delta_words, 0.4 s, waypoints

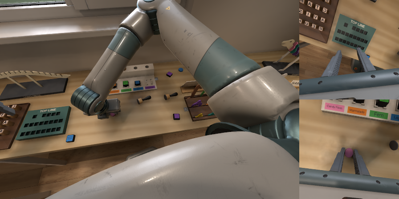R -189 532 251, -5 95 30, 99 0 15, 28. L -511 363 155, 1 100 1, 79 -1 62, 50. Base. Camera 548, 0 85 53, 100 0 0

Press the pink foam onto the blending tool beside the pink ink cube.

R left 3 up 27 away 7 tipaway 0 close 2 L right 0 tipaway 0
